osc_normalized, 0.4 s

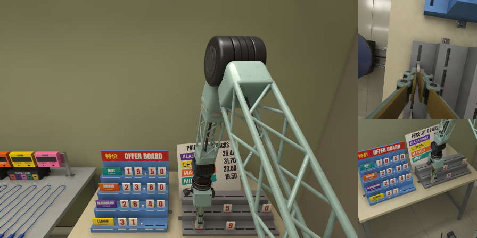R 681 104 74, 0 0 -100, 100 0 0, 4. Base. Camera 74 210 857, 94 0 -34, 0 -100 0

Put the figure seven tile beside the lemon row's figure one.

[0.009, 0.188, 0.249, 0.000, 0.000, 0.000, 1.00, 0.000, 0.000, 0.000]
